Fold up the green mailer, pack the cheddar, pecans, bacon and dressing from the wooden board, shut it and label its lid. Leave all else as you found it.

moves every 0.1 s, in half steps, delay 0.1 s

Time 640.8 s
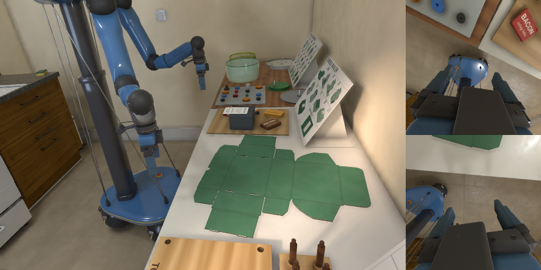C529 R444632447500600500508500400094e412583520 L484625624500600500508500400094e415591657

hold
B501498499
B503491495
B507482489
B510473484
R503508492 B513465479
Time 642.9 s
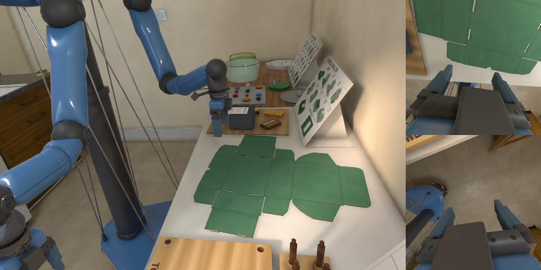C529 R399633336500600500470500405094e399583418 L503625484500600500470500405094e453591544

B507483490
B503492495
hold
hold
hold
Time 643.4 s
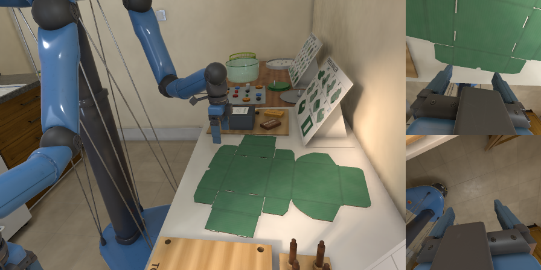C529 R394632330500600500467500406094e395583410 L503625475500600500467500406094e454591534

hold
hold
hold
hold
hold
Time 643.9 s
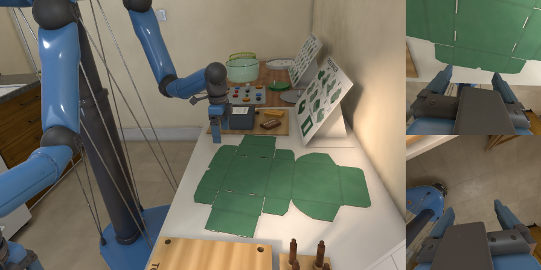C529 R394632330500600500467500406094e396583410 L503625475500600500467500406094e454591534

R537500540500500500460 L504504522496500496460
R575504578500500500460 L510508539491500493460
R589506593500500500460 L511512547495500494460
R587504593 L513510547
R587506593500500500460 L511510547
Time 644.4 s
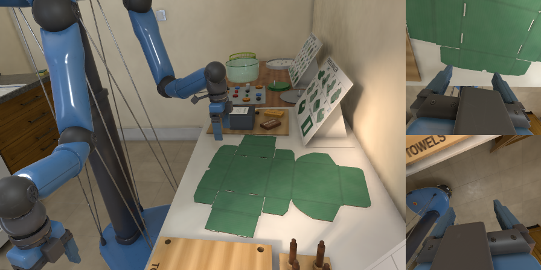C529 R410633346500600500467500406084e400590422 L505627484503600497467498406090e451593540

R587508591500500500460 L511510545502500502460
R587508591502500498460 L511512545502500502460
R587506591502500498460 L511510545502500502460
R589504593502500500466 L509512545502498502460
R589504593 L511514545502498502460
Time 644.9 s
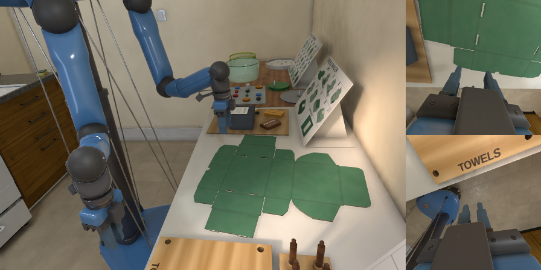C529 R431635368500600500467499406019e403596441 L508629495502600498467498406054e449595546

R587506593 L511516543504500502460
R587508593500500498500 L511518541504500504472
R587508591 L511522541
R587510591 L508526539500500500500
R587516591 L508530535
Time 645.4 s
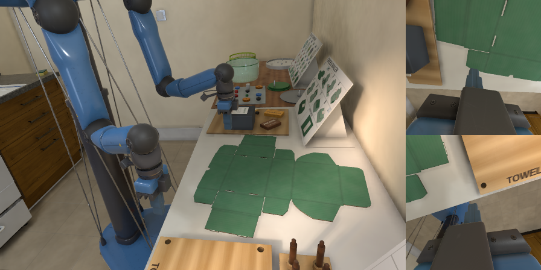C529 R457637396499600499467499406000e403597452 L511635508500600500468500405000e447596550

R586524589 L508532533
R586530589 L510534531
R580532582 L507534527
R550520551 L504520516
R516506518 L500506504
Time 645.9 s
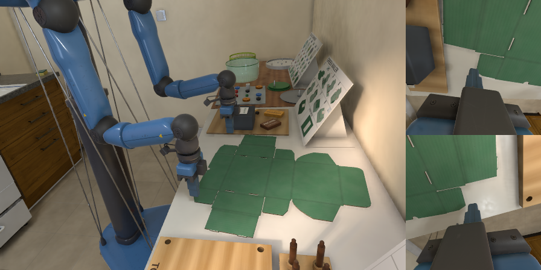C529 R479644419499600499467499405000e407597453 L513644516500600500468500405000e444597554

hold
hold
hold
hold
R504538502500498500500 L502538502
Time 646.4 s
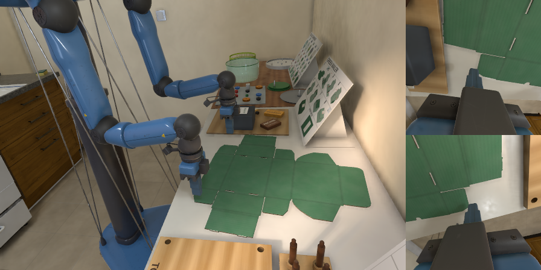C529 R479644420500600500467500406000e408597453 L513644516500600500468500405000e443597554

R506574501 L502574502
R504566502 L498566502
R502540502 L498540498
R503520510 L497520490
R504504516 L494502485
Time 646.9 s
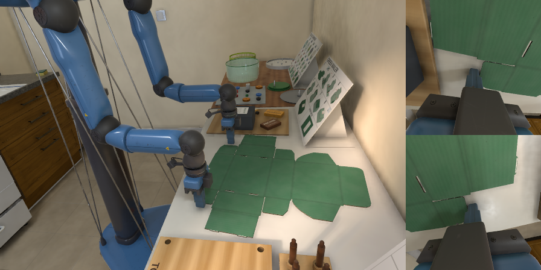C529 R481658421500600500468500405000e408597454 L513658516500600500468500405000e443597555

R501486512 L495486489
R501474508 L497476494
R503466510506500497500 L497466490494500501500
R506464513510500497500 L494462487490500503500
R506464519510498497500 L494464481490500503500
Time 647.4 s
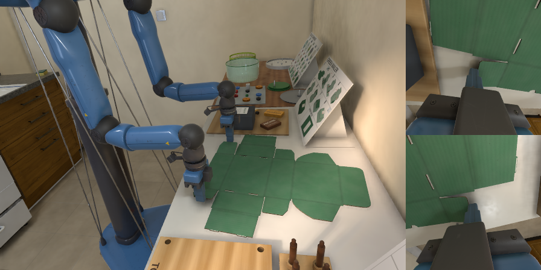C529 R481652423501600501468501405000e408597454 L512652514500600498468498405000e443597554

R507466523510498497500 L493466477490500503500
R510468531514500496500 L490468469487500506500
R512472537517500494500 L488472463483500506500
R515482541517500494500 L485482459483500506500
R515494543516500496500 L485494457485500506500
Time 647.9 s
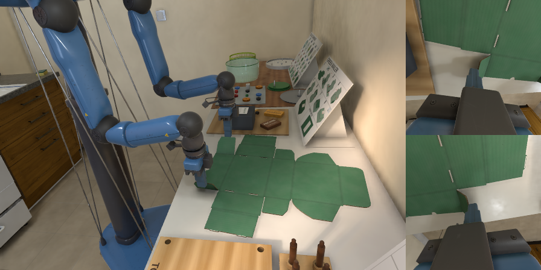C529 R484643430505599512468513406000e408597454 L510643507496599487469486406000e443597554

R515508543512500497500 L485506455491500505500
R514512539508500497500 L485520457494500503500
R514518539 L485528455
R515522541 L485526455
R512528537 L485538453
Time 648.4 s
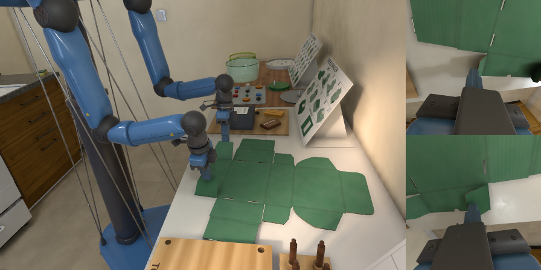C529 R488646442507598519469520407000e408597455 L506644497494598481469480407000e444597553

R511530529 L490538461
R510530521 L493530473
R508532517 L494544481
R509528509 L496554484
R508524503 L496560486
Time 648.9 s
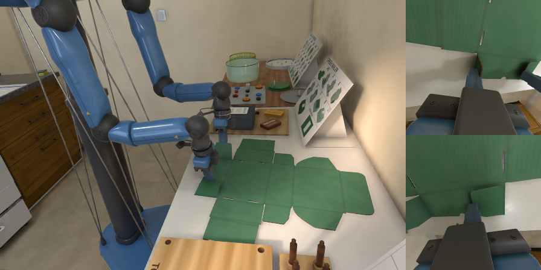C529 R489653450507598519469520407000e408597456 L503649490495598480469479407000e445596550

R508512497 L502530486
hold
hold
hold
L496492478
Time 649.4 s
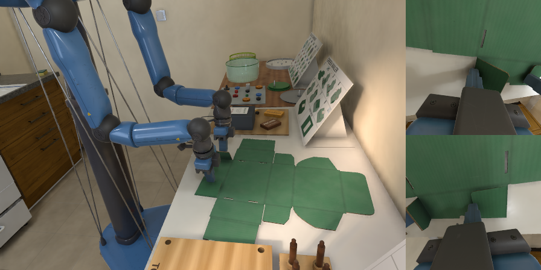C529 R490655450507598520469521407000e408597456 L503656488494598480469480407000e445596550

L489488457
L491494453498498500500
L492506463
L498506478
hold
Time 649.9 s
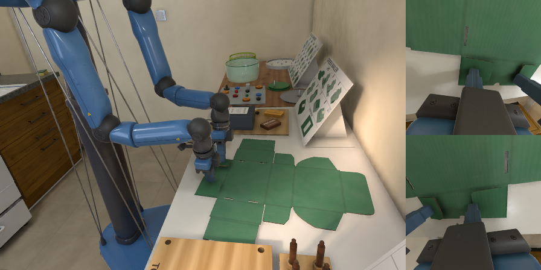C529 R490655449507598520469521407000e408597456 L501656479494598480470479407000e447595546

hold
hold
hold
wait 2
L504502498
hold
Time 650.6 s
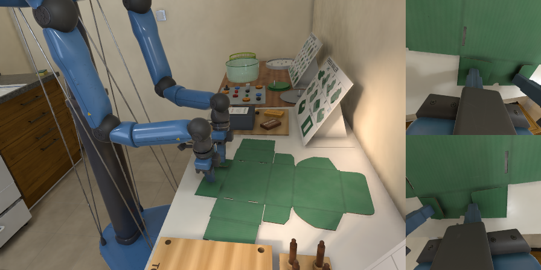C529 R490655449507598520469521407000e408597456 L501656479494598480470479407000e447595546

hold
hold
R502460498 L502458500
R503416494 L504416500
R513404476496500500500 L517406506502500500500
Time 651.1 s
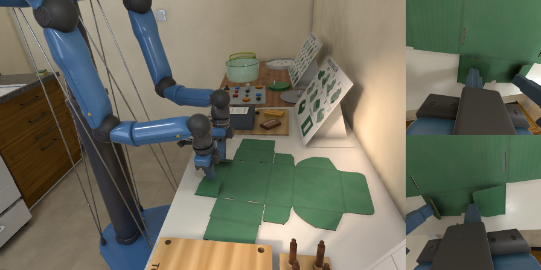C529 R490649449507598520469521407000e408597456 L501649479494598480470479407000e447595546

R523418455494498503500 L536418514506500499500
R536452430492498503500 L563450523510500499500
R548488410490500503500 L588484530512500497500
R551506402489500505500 L598504533512500497500
R553506399489500505500 L598508533514500496500
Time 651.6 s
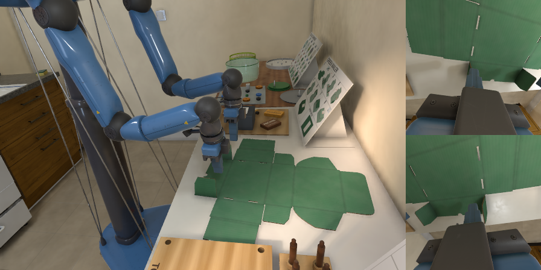C529 R499635432504599513469514406000e421594451 L517636484496599487470486406000e456592541

R551506402488498503500 L597506535513500494500
R550506404486498502500 L597506535511500495500
R554510405486500500500 L596512528509500491500
R563516412488500497500 L597518517507500487500
R576528427489500489500 L597530501502500484500
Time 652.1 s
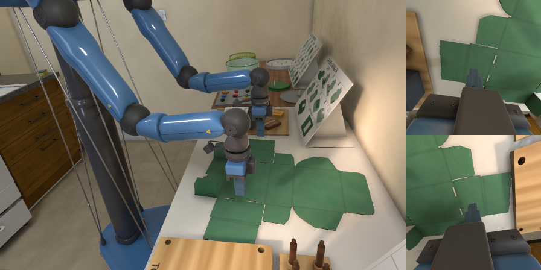C529 R512638408502600503469504405000e439585439 L541638492500600496469497405000e473584536

R584540444490500481500 L593540490498500480500
R570554464492500481500 L571554486494500481500
R552564478492500483500 L549562486494500485500
R533560490495500489500 L527558491497500488500
R516546498 L509544493
